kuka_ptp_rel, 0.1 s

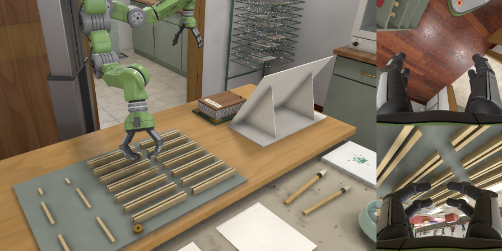R joints 62 -16 34 88 22 -94 -32, 270 -613 65, 12 -45 -89, 99 -1 13, 28, tips 18 -22 131, 18 22 131, -18 22 131, -18 -22 131. L joints 24 -23 80 56 61 -149 17, 438 354 169, 0 0 -100, -94 33 0, 126, tips 19 74 147, 18 -74 147, -18 -74 147, -18 74 147. Torso joints 816. Base. Camera 365 -1447 651, 4 87 -49, 100 -4 2

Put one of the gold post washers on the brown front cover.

R: PTP_REL {A1 -0.85, A2 0.51, A3 0.72, A4 -1.36, A5 -0.68, A6 -2.04, A7 8.27}
R: GRIP(27.6)
